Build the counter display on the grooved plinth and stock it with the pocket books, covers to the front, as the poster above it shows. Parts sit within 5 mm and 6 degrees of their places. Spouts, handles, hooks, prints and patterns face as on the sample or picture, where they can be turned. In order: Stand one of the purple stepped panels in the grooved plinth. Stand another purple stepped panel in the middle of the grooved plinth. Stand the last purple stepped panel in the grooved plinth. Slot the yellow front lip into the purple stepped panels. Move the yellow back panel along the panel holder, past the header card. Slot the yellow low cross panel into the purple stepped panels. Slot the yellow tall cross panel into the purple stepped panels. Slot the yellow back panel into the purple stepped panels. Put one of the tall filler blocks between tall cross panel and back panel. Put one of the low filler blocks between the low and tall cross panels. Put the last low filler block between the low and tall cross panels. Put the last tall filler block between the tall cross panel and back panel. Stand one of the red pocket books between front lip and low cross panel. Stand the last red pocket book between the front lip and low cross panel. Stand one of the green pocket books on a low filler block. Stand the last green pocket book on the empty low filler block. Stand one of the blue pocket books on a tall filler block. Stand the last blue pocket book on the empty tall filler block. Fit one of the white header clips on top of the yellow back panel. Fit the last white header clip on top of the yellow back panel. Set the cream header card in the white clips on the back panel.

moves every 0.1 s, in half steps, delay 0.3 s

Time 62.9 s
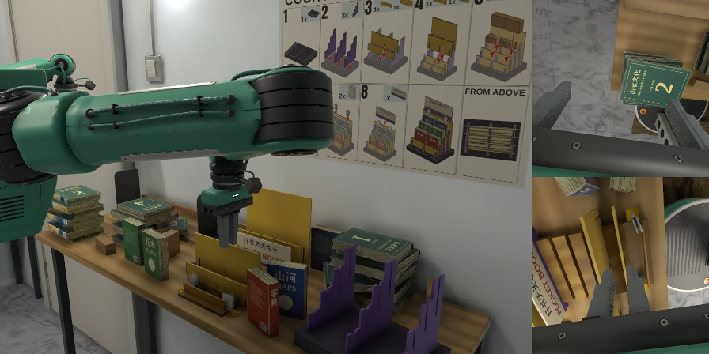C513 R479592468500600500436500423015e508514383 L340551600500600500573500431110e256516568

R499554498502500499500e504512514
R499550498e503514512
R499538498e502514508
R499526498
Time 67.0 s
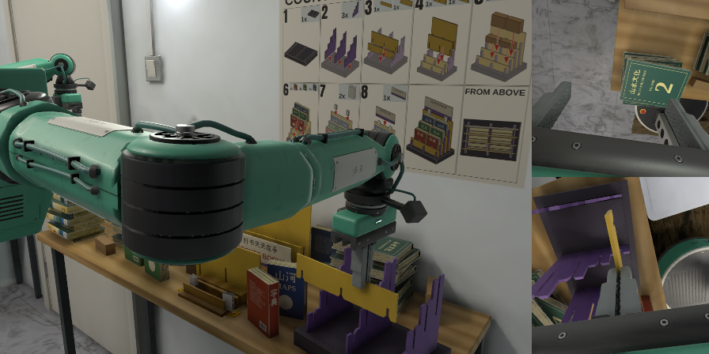C513 R541588408500600500427500432002e482526335 L340550600500600500573500431110e256516568

hold
hold
hold
hold
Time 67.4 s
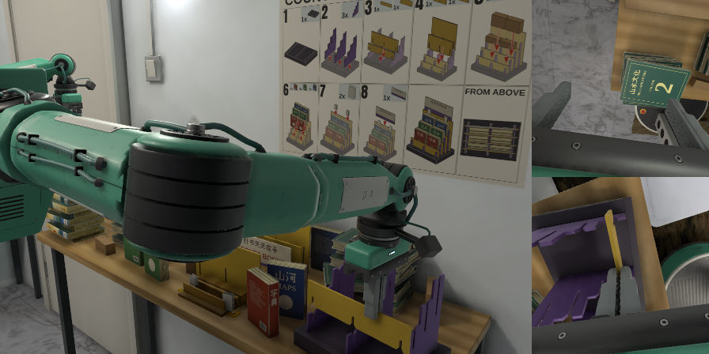C513 R543596406500600500426500433002e482526336 L340551600500600500573500431110e256516568

R498518501
R499532502499500498500
R499536502
R498534501
R498528499
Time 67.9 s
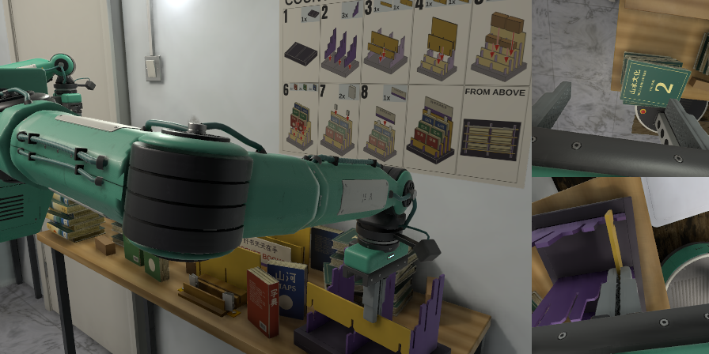C513 R543598406500600500426500433002e483526336 L340551600500600500573500431110e256516568

R499522498
R499516498
R498512501
hold
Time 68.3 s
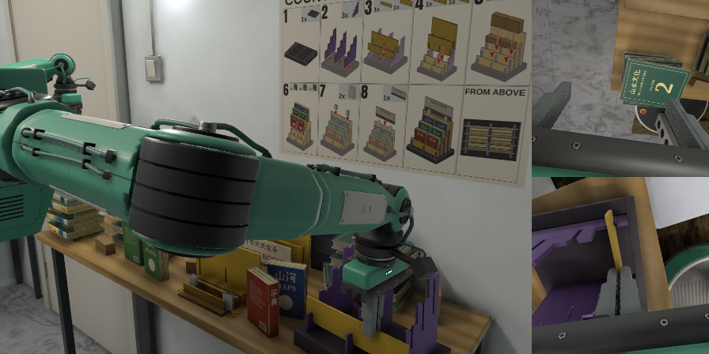C513 R543605406500600500426500433002e484526337 L340551600500600500573500431110e256516568

hold
hold
R499508498
R501514496
R501512496
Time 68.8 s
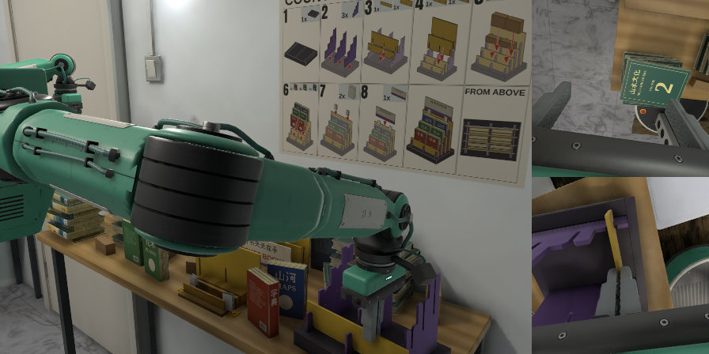C513 R543606406501600500426500432002e484526338 L340551600500600500573500431110e256516568

R501508498
R501508498
hold
hold
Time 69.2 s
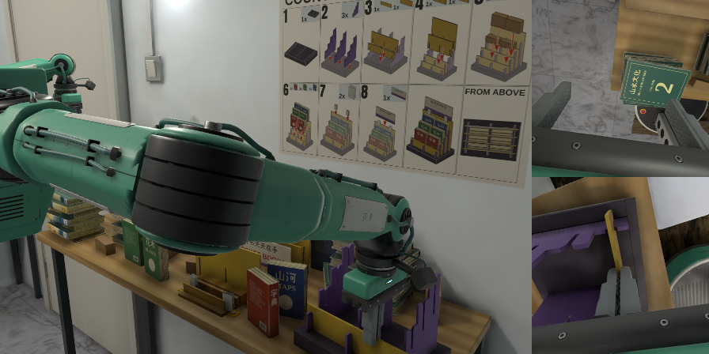C513 R543608406500600500426501432002e485526338 L340551600500600500573500431110e256516568

R499502498
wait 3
R500502500500500500513
hold
hold
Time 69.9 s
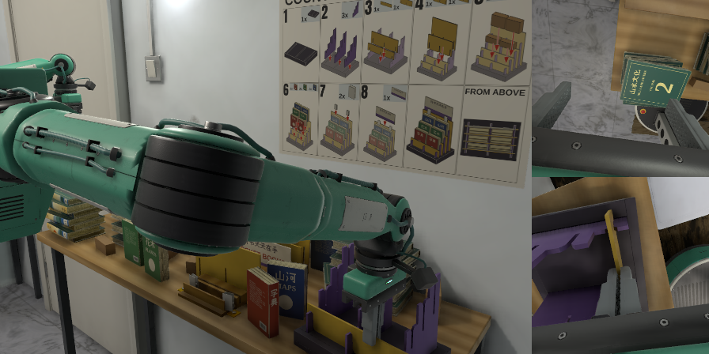C513 R543608406500600500426501432002e485526338 L340551600500600500573500431110e256516568

R499502498
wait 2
R499486498
R499468498
R498450501
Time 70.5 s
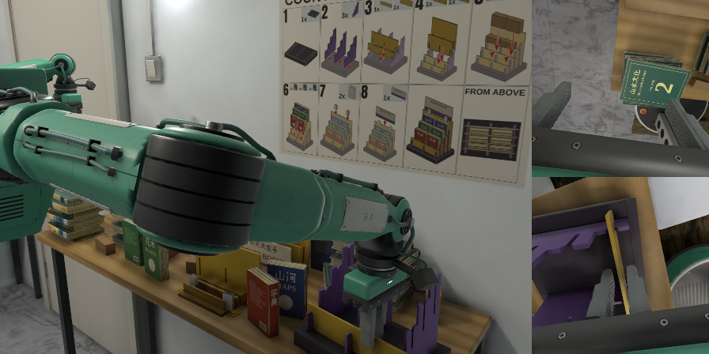C513 R543608406500600500426500432015e485526338 L340551600500600500573500431110e256516568

R497436503500500500505
R495420514
R490412525500498500500
R485416544
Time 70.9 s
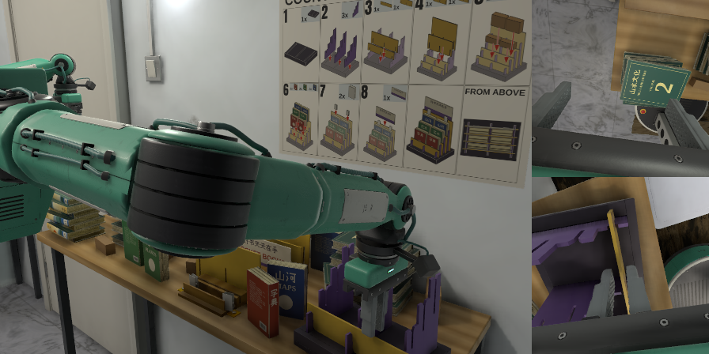C513 R543599406500600500426501432017e483526336 L340551600500600500573500431110e256516568

R480428562500498500500
R474446578500496500500
R470462587
R469476591501496502500
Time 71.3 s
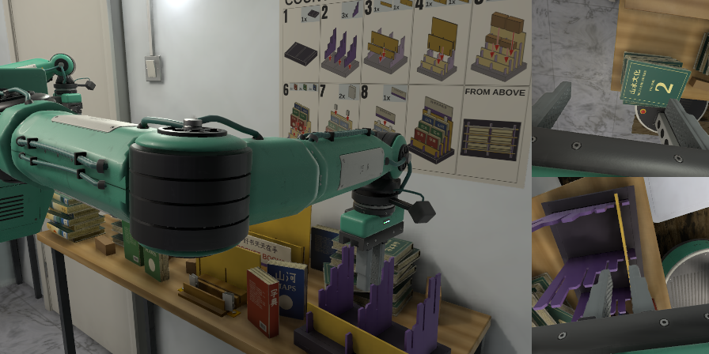C513 R541582412501600501427501432020e484525337 L340550600500600500573500431110e256516568

R468484594e542476561
R468486594500496500500e541474566
R466488594500496500500e540478570
R466488594e536476571
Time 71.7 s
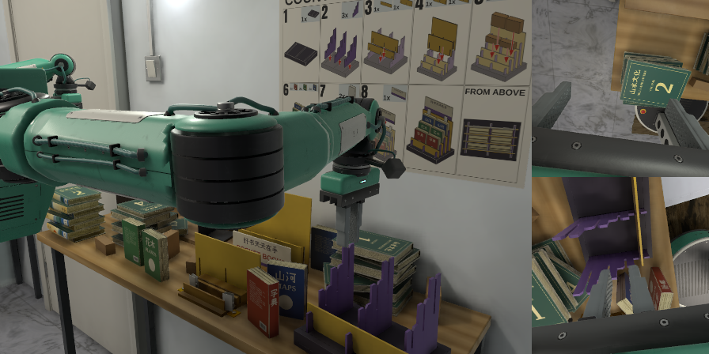C513 R534572433500600500429500430020e494520350 L340551600500600500573500431110e256516568

R468488594500496500500e533474576
R468488594500496500500e531482576
R466486594502496499500e527484578
R468488594e523478585
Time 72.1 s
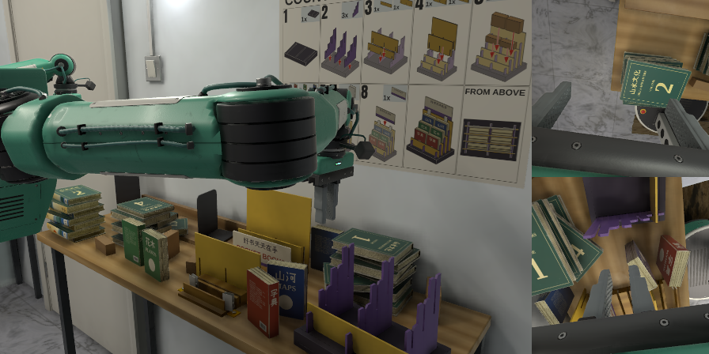C513 R527569454501600500430500428020e502515366 L340551600500600500573500431110e256517568

R468488594501496502500
R468486594
R467488592502496499500
R467488592502496499500
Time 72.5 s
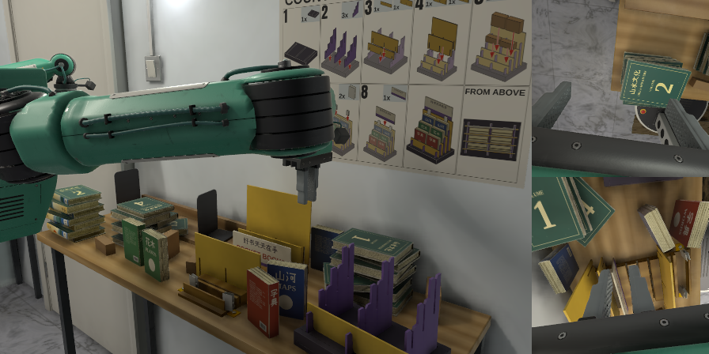C513 R521567473501600500432500426020e507512380 L340551600500600500573500431110e256516568

R468488594500496500500e502480597
R468490594
R468494589502498499500
R476516565502498499500
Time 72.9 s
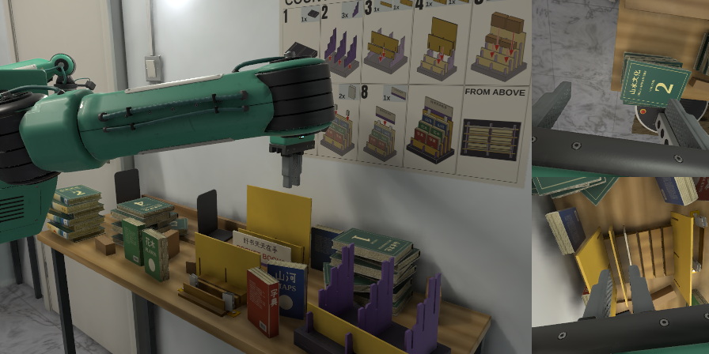C513 R513563494500600500435500424020e510509401 L340551600500600500573500431110e256516568

R487534537
R494530514
hold
hold
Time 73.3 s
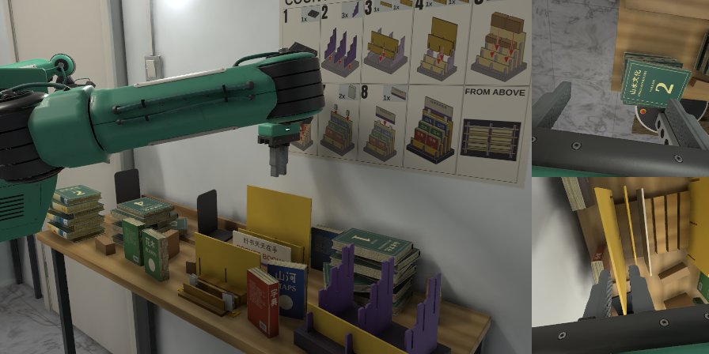C513 R507563513500600500436500423020e508507419 L340551600500600500573500431110e256516568

R499500496500498500500
hold
hold
hold
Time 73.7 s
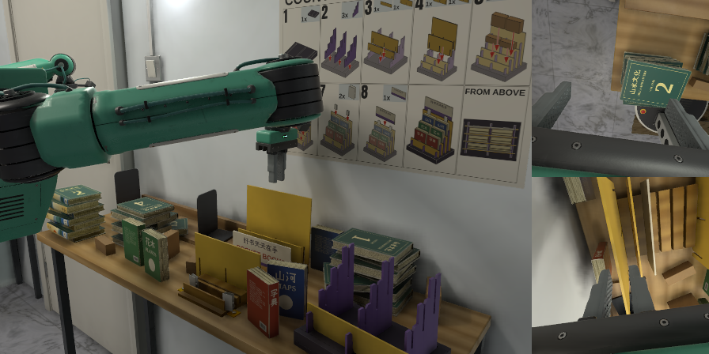C513 R506567515500600500436500423020e508509422 L340551600500600500573500431110e256516568

hold
hold
R501502498
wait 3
R502514499499502502500
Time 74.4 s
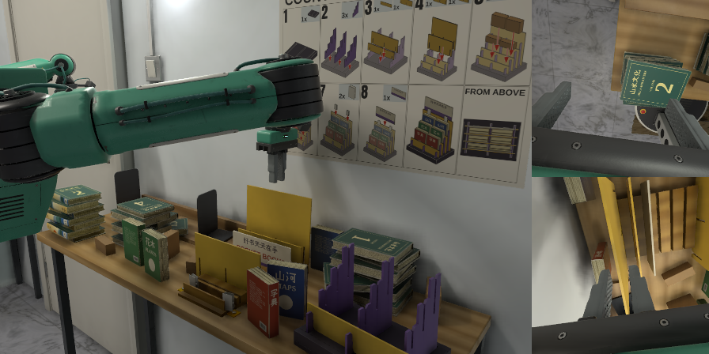C513 R506567515500600500437500422020e508509422 L340551600500600500573500431110e256516568

R506528500497502503500
R504538501497502503500e499506511
R501540498e500510508
R499540496
R499538496
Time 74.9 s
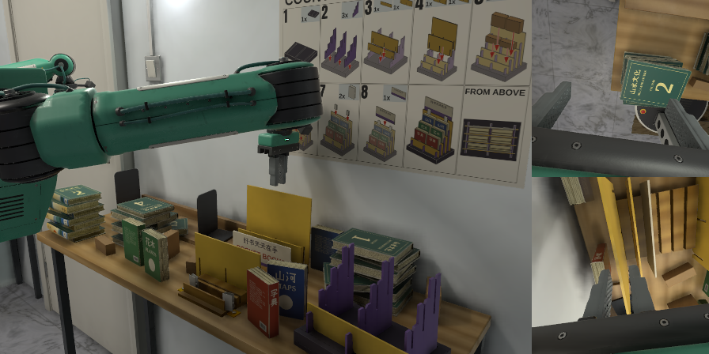C513 R507570515499600499436498423020e508511423 L340551600500600500573500431110e256516568

R499528496
R499516498
R498508499
R498506499
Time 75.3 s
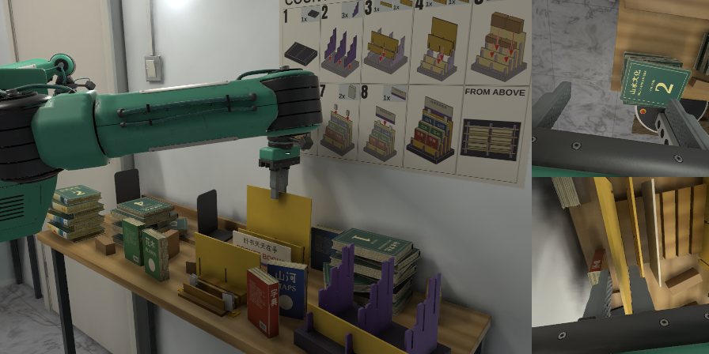C513 R507578515498600498436497423020e509514423 L340551600500600500573500431110e256516568

hold
hold
R499500498500500500480
hold
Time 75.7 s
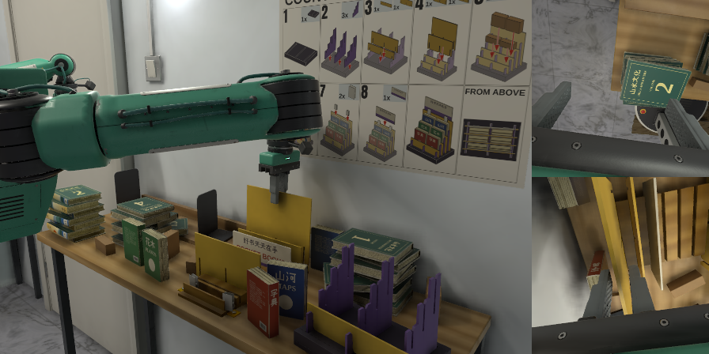C513 R507581516498600498436497423020e509515424 L340551600500600500573500431110e256516568

hold
hold
hold
hold
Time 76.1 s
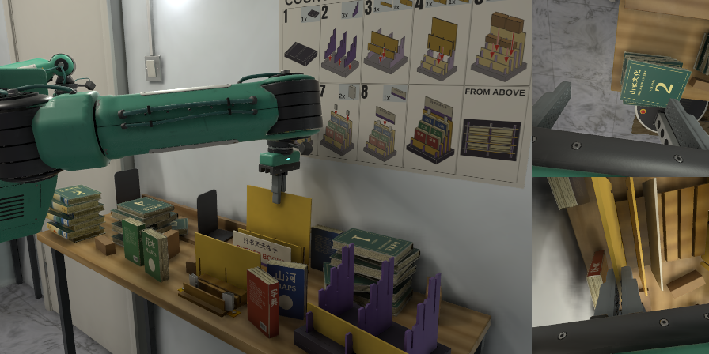C513 R507581515498600498436497423003e509515424 L340551600500600500573500431110e256516568

R499484498
R500466500
R500454500
R499444498e497470497
R496424495e495458497
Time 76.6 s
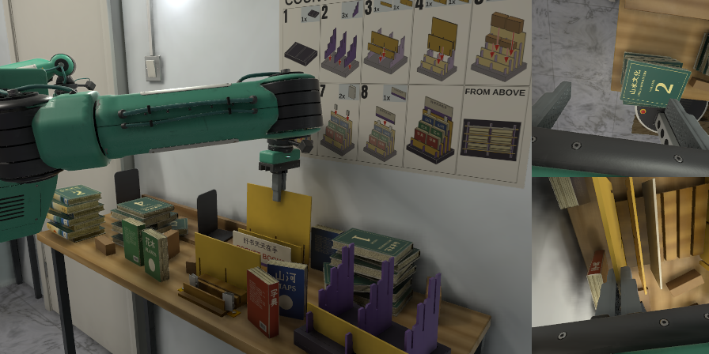C513 R507578515498600498436497423003e509515423 L340551600500600500573500431110e256516568

R491408488
R476410471
R460430453501500498500
R448474438503500497500
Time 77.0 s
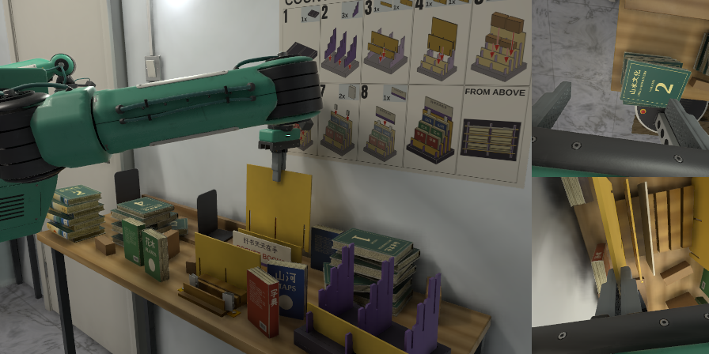C513 R507564515498600498436497424003e508508423 L340551600500600500573500431110e256516568

R442520431e505504436
R454564444e506518453
R467590463500500500500
R482592480
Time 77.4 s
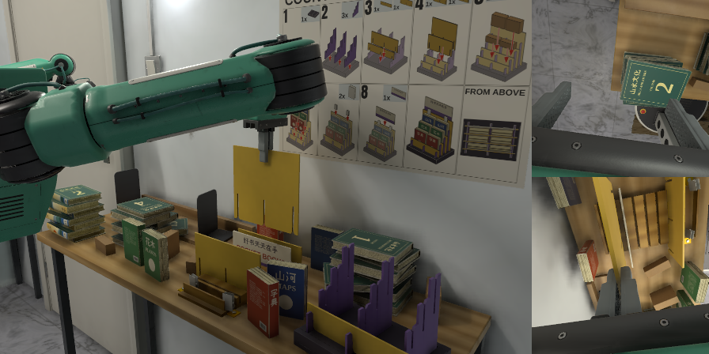C513 R497553504500600500436500424003e508503413 L340551600500600500573500431110e256516568

R493576489
R495542495
R497514497
hold
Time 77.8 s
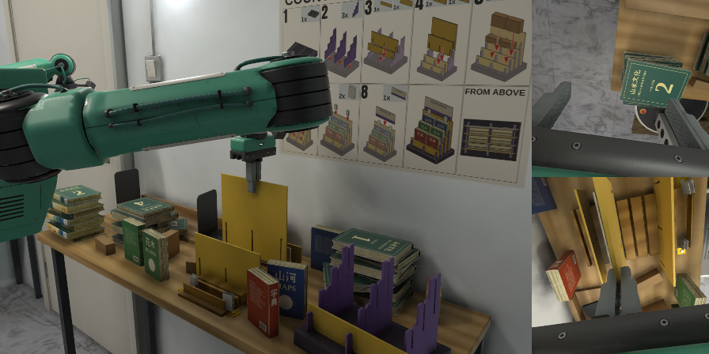C513 R492571497500600500436500424003e510509406 L340551600500600500573500431110e256516568

hold
R500508500
R500514500502498499500
R500516500
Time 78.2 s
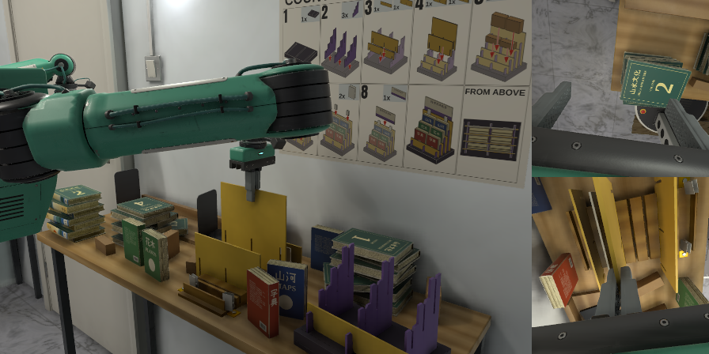C513 R491574497500600500436500423003e510511405 L340551600500600500573500431110e256516568

R499516498
R499512498
R500508500
hold
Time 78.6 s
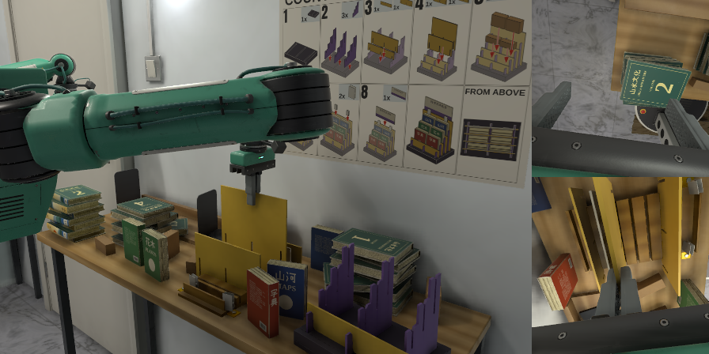C513 R492577497500600501436501423003e510512406 L340551600500600500573500431110e256516568

R499502498
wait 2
R498508499
R498516499
R499514498
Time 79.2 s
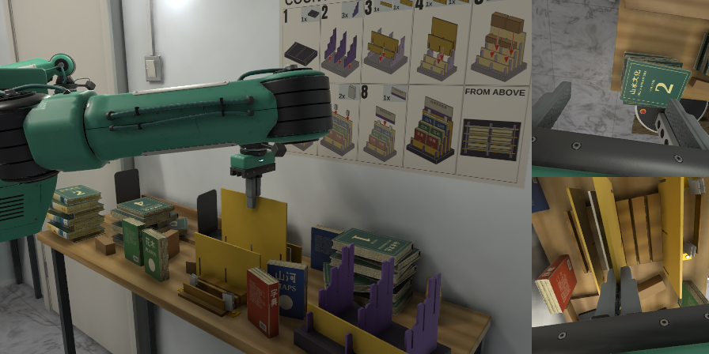C513 R492578497500600500436500423003e510513406 L340551600500600500573500431110e256516568

R499510498e499496504
hold
R499502498500500500500
hold
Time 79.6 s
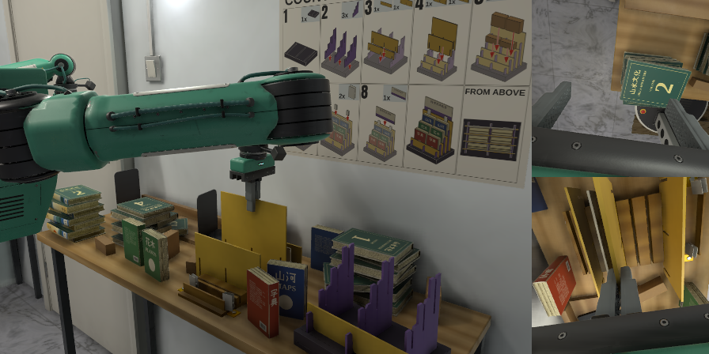C513 R492581497500600501436501423003e510514406 L340551600500600500573500431110e256516568

hold
R499502498500500500515
hold
hold
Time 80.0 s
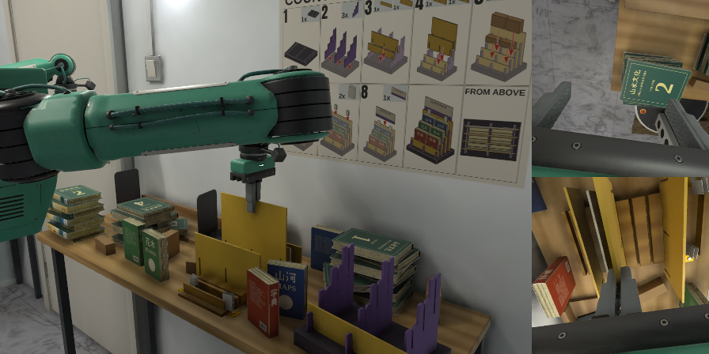C513 R492581497500600501436500423003e510514406 L340551600500600500573500431110e256516568

hold
hold
hold
hold
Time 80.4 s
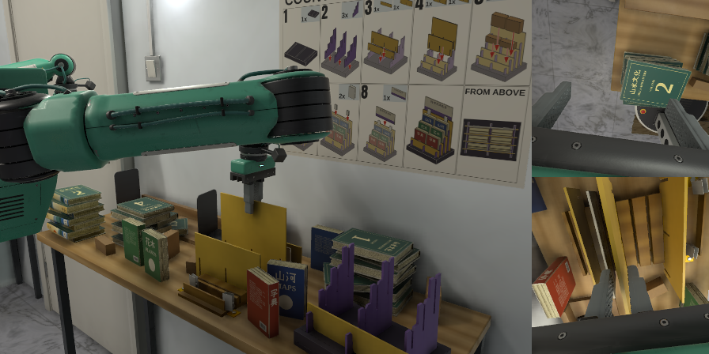C513 R492581497500600500436500423018e510514406 L340551600500600500573500431110e256516568

R499498498
R499482498
R499466498
R498454501
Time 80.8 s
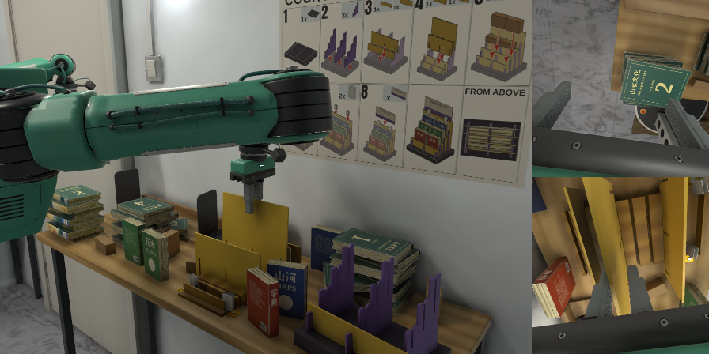C513 R492581497500600500436500423018e510514406 L340551600500600500573500431110e256516568

R498446501
R502436501
R512432505500500500503e495468504
R531466516499500502500e496478516
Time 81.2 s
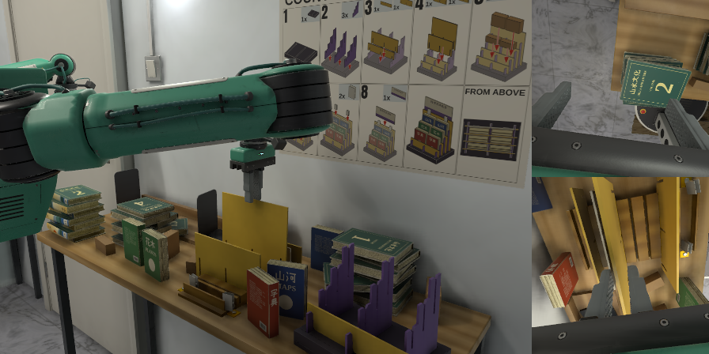C513 R492573497500600501436500423018e510511406 L340551600500600500573500431110e256516568

R551510528
R554550529498500501500
R544578523498500501500
R529592515498500501500
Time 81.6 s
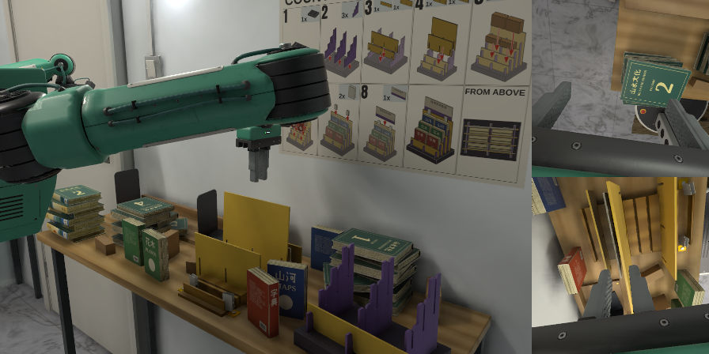C513 R497563500499600500436499423021e509506407 L340551600500600500573500431110e256516568

R517594508
R509586502e502530514
R504568499
R500538500
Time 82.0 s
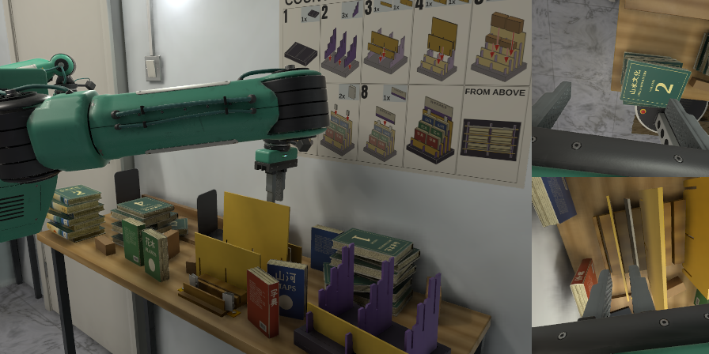C513 R505580505498600498436497423021e510513413 L340551600500600500573500431110e256516568

R498514499
hold
hold
R503514503497500503503
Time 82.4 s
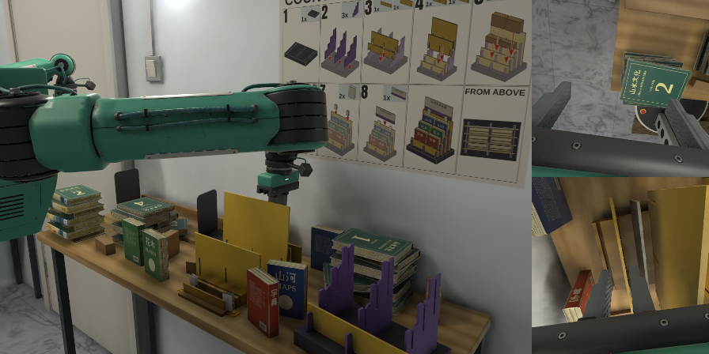C513 R506592506498600498436497423021e510519415 L340551600500600500573500431110e256516568

R505528505491502506500
R502540501
R499548498
R496550495
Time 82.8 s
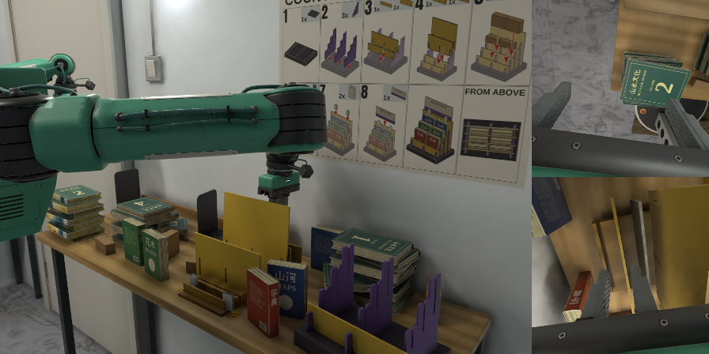C513 R507594507496600495436493423024e510521418 L340551600500600500573500431110e256516568

R496546495
R497534497
R497522497e500502506
R498512499
